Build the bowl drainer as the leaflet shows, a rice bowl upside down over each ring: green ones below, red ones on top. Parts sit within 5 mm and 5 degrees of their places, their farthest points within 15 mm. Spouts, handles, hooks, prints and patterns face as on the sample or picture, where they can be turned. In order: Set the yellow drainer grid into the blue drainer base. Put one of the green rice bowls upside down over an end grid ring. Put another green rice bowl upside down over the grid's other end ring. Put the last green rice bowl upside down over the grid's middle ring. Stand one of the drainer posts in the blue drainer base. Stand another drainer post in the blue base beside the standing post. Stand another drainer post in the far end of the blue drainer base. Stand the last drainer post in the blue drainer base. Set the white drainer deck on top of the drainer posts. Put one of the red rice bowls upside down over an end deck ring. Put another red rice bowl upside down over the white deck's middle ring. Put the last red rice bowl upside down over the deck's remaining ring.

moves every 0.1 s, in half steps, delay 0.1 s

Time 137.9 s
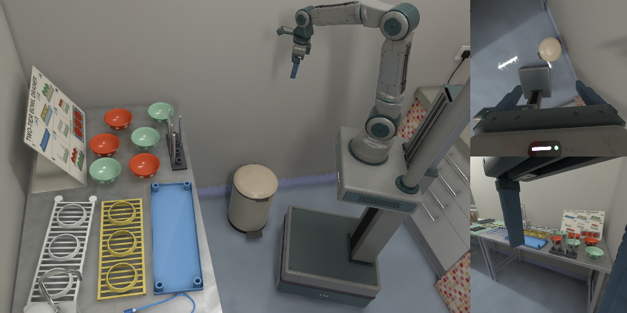C546 R590734603500600500514500599110e649644547

hold
E490501
E465504
E432508
E402511
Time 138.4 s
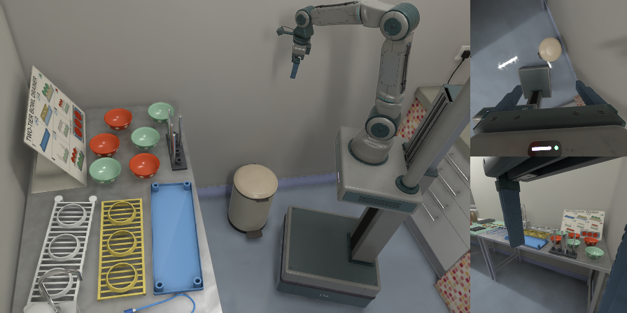C546 R590734603500600500514500599110e649644547

E386513
E389513
E411510
E446506
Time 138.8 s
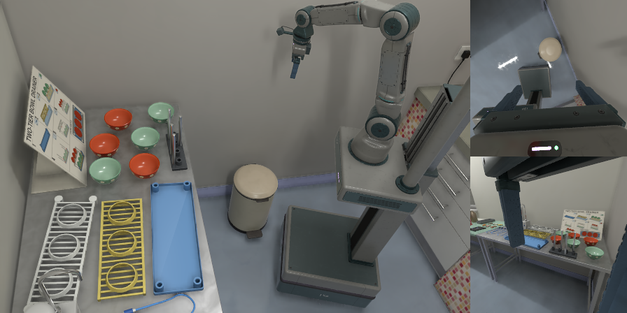C546 R590734603500600500514500599110e649644547

hold
hold
hold
hold
